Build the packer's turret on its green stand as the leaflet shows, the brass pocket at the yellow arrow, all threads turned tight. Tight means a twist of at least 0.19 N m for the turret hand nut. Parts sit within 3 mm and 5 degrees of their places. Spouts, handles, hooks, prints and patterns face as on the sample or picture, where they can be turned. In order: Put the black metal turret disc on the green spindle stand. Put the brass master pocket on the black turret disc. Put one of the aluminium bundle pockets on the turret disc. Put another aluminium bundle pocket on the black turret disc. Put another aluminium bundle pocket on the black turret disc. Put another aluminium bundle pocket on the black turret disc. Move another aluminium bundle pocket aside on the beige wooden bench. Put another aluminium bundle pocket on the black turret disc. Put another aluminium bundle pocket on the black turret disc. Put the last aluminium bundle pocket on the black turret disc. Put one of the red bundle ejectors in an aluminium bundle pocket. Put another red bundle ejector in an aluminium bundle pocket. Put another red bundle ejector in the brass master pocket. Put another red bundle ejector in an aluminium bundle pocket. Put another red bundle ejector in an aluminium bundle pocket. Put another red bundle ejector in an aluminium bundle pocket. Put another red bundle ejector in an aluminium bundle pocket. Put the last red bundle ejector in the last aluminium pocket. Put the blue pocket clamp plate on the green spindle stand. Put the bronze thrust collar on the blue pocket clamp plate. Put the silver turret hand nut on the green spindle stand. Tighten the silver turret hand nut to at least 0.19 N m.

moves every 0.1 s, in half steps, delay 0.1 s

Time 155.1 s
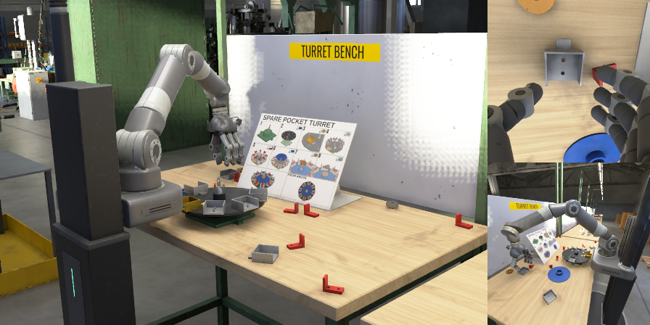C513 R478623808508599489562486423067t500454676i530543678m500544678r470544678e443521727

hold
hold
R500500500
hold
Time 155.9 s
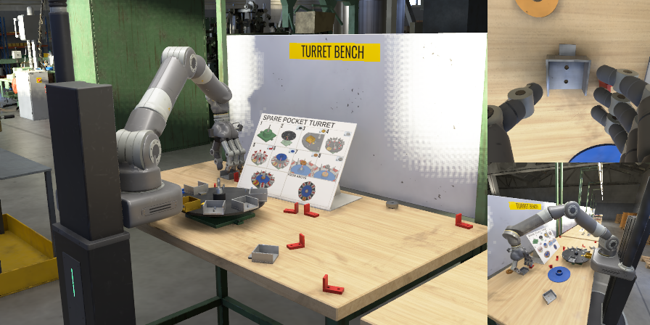C513 R479630808507599490562488422067t500454676i530543678m500544678r470544678e445523728

R500524500
R500508500
hold
hold
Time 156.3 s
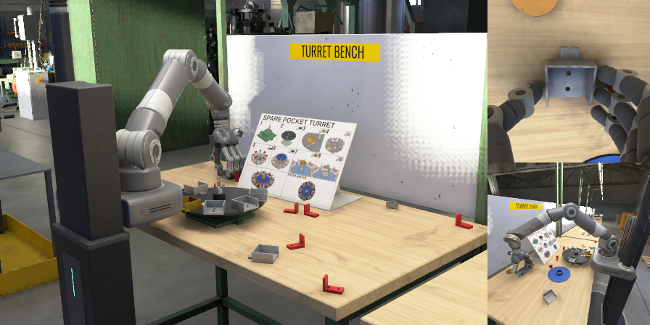C513 R479635808508599490562488422067t500454676i530543678m500544678r470544678e445525730

Rt500506500i500494500m500494500r500494500
Rt500512500i500488500m500488500r500488500
Rt500512500m500488500r500488500
Rt500501500i500501500m500501500r500502500
Rt500505499i500499499m500500499r500504500
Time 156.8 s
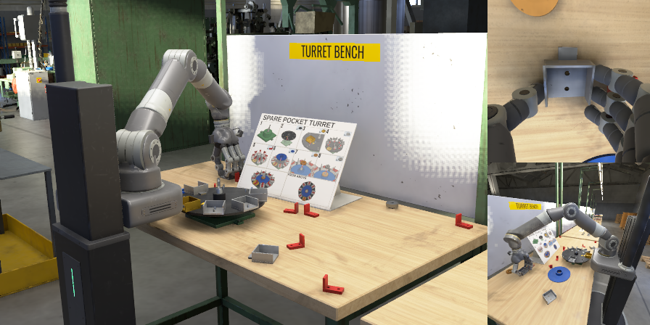C513 R479635808508599490562488422056t500458677i530537679m500538679r470533678e445525730

Rt500509497i500496498m500497498r500502499
R500496500t500510497i500494498m500494498r500498499
R500484500t500512497i500491498m500491498r500494499
R501468498500498500500m500491499
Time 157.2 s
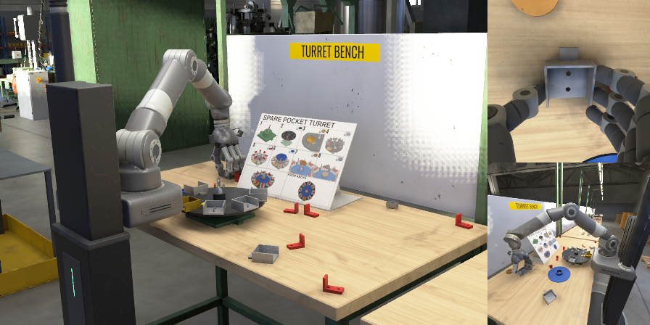C513 R479634808508599490562488422056t500460675i530539678m500539678r470536677e445525729

R501452489500494500500t500511498i500491499r500497500e503474479
R498448477500490500500
R495456464500478500500
R493468454500468500500
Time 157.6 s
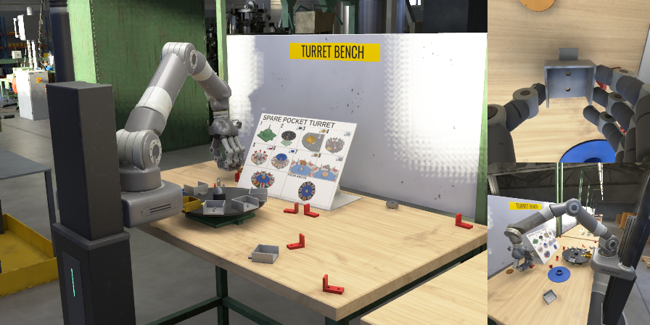C513 R478624805508599491567488426055t500460675i530538678m500539678r470532677e445519725

R493478450500464500500
R494484448500464500500
R495488451498464499500
R494490453498464499500
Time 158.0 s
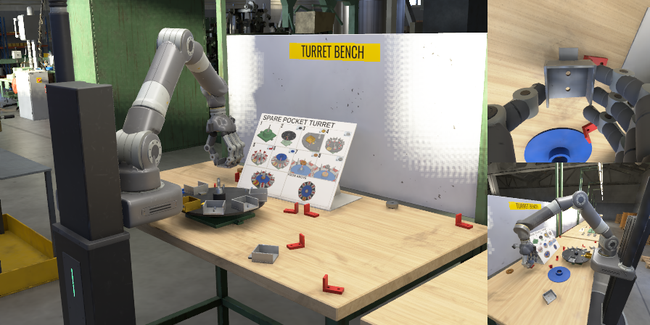C513 R477620794511599494584488447055t500460675i530538678m500539678r470532677e444508715

R496492454499464502500
R498492454499464502500
R500492458500464500500
R499492460500464500500
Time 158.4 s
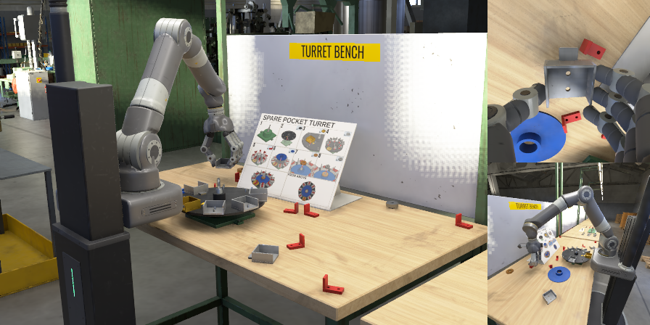C513 R477618784512599497595488473055t500460675i530538678m500539678r470532677e444501705

R502492459498464499500
R504492460498464499500
R503492461500464500500
R503492461499464502500
